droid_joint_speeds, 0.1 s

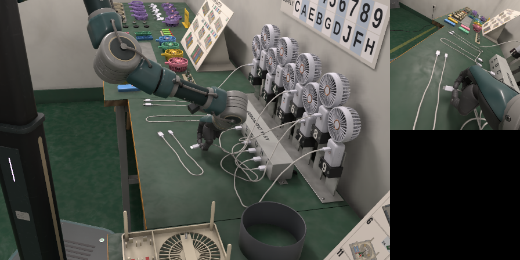R joints -41 27 55 64 90 -82 -96, 46 -518 824, -9 21 -97, 92 39 0, 0, tips 17 38 106, 20 51 108, 7 45 63, -10 43 56, -22 42 51. Torso joints 878. Base. Camera -937 -695 1470, 85 17 -51, 22 -97 4

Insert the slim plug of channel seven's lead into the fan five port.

[-0.14, -0.08, 0.10, 0.35, -0.01, 0.04, 0.38, 1.00, -0.001, 0.012, -0.002, 0.000, 0.000, 0.000, 0.000, 0.000, 0.000, 0.000, 0.000, 0.000, 0.000, 0.000, 0.000, 0.000, 0.000, 0.000, 0.00]
